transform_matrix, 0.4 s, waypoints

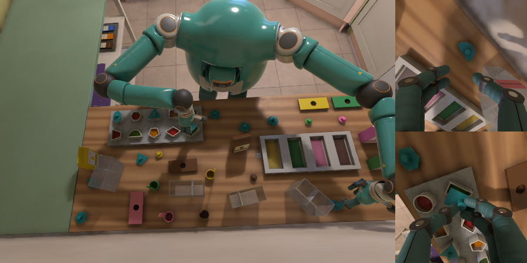R 361 -98 956, 0 0 -100, 100 -3 0, 4, tips 0 -12 145, 12 13 147, -12 5 145. L 528 543 979, -1 0 -100, 81 -58 -1, 36, tips 0 27 146, 12 -26 146, -12 -26 146. Base. Camera 697 64 1841, -34 -13 -93, -21 98 -6
right matrix: 0.026 1.000 -0.003 0.361 1.000 -0.026 -0.001 -0.098 -0.001 -0.003 -1.000 0.956; gripper: 0.004; thumb: 0.000 -0.012 0.145; index: 0.012 0.013 0.147; middle: -0.012 0.005 0.145
left matrix: 0.580 0.815 -0.011 0.528 0.815 -0.580 0.002 0.543 -0.004 -0.010 -1.000 0.979; gripper: 0.036; thumb: 0.000 0.027 0.146; index: 0.012 -0.026 0.146; middle: -0.012 -0.026 0.146
base: 0.000 0.000 0.000

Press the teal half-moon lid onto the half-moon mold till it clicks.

right matrix: 0.026 1.000 -0.003 0.360 1.000 -0.026 -0.001 -0.098 -0.001 -0.003 -1.000 0.956; gripper: 0.000; thumb: 0.000 -0.008 0.143; index: 0.012 0.008 0.145
left matrix: 0.571 0.821 -0.004 0.548 0.821 -0.571 0.011 0.549 0.007 -0.010 -1.000 0.921
